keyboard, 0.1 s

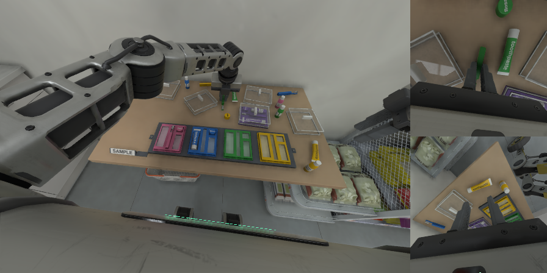R 413 293 209, -15 98 9, -53 0 -85, 36. L 82 418 486, 2 98 22, 99 1 -10, 10. Base. Head 7 56. Camera 430, 0 83 55, 100 0 0

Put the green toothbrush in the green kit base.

L> r7 s2 e2 j1 x2
